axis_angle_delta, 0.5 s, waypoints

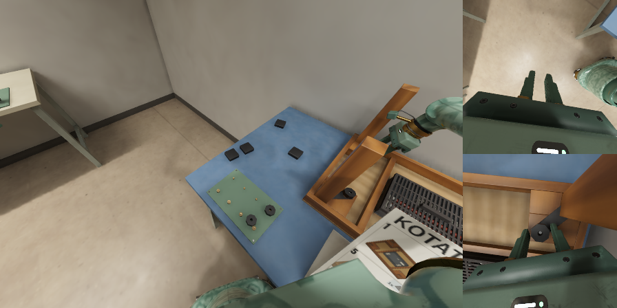R 444 -698 73, 19 20 -96, 74 -68 1, 42. L 556 382 357, 21 5 -98, -67 -72 -18, 21. Base. Head -15 50. Camera 196 -20 546, 62 -17 -77, -26 -97 0

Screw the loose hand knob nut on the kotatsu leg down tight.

right position: -0.1 -0.1 -0.1; rotation: 0.01 0.02 -1.00 58.9; gripper: 2.9
left position: -0.1 0.0 0.0
base: 0.0 0.0 0.0
